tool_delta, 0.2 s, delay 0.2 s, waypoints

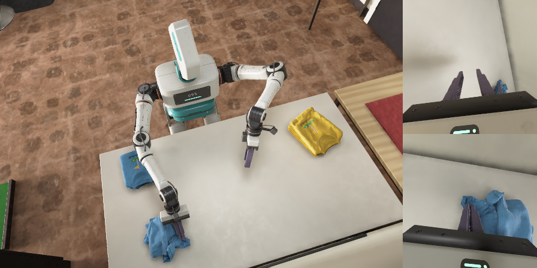R -185 1322 168, 17 79 -60, -96 0 -27, 3. L 138 1142 479, -12 89 -44, -6 -45 -89, 40. Base. Camera 1344, -6 87 49, 100 7 0

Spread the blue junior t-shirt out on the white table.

R496500504500499500502 L500501501500500500500 B499500500
